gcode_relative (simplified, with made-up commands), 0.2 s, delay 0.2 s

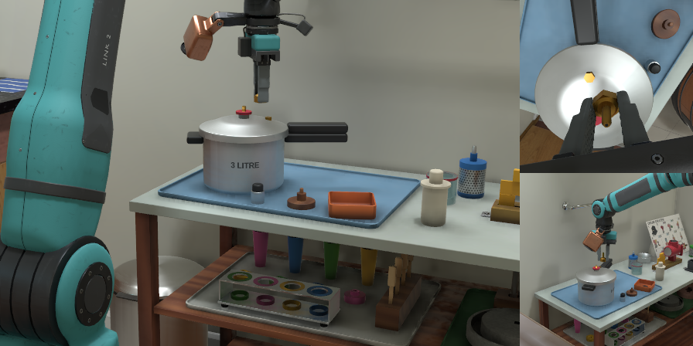R 753 -139 196, 0 0 -100, -91 -40 0, 25. Camera -851 -455 488, 95 19 -27, 20 -98 1

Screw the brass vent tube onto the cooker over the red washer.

G91 G1 X2.0 Y8.4 Z0.3 A0.0 B0.0 C8.8 S20.7
